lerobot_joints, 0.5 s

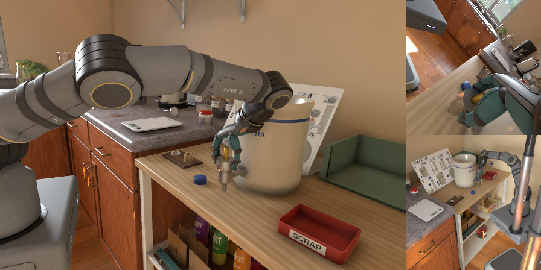R joints 34 58 51 60 -6 87 -105, 531 18 956, 1 0 -100, -34 94 -1, 43, tips 12 11 104, 20 67 105, 5 67 106. Torso joints 535. Base. Camera 257 -519 1203, 35 89 -28, 93 -35 3
{"j1.pos": 33.7, "j2.pos": 57.7, "j3.pos": 51.4, "j4.pos": 59.7, "j5.pos": -6.2, "j6.pos": 87.1, "j7.pos": -104.7, "grip.pos": 54, "thumb_x.pos": 12.5, "thumb_y.pos": 11.5, "thumb_z.pos": 104.5, "index_x.pos": 20.3, "index_y.pos": 67.4, "index_z.pos": 105.4, "middle_x.pos": 4.7, "middle_y.pos": 67.1, "middle_z.pos": 105.6, "t1.pos": 534.8, "forward.pos": 0.0, "left.pos": 0.0, "turn_left.pos": 0.0}

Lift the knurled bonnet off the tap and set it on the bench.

{"j1.pos": 47.5, "j2.pos": 28.7, "j3.pos": 47.1, "j4.pos": 102.2, "j5.pos": 12.7, "j6.pos": 33.2, "j7.pos": -60.0, "grip.pos": 62, "thumb_x.pos": 12.5, "thumb_y.pos": 7.5, "thumb_z.pos": 104.5, "index_x.pos": 20.4, "index_y.pos": 70.5, "index_z.pos": 105.4, "middle_x.pos": 5.8, "middle_y.pos": 70.4, "middle_z.pos": 105.4, "t1.pos": 534.8, "forward.pos": -0.1, "left.pos": 0.1, "turn_left.pos": 0.0}
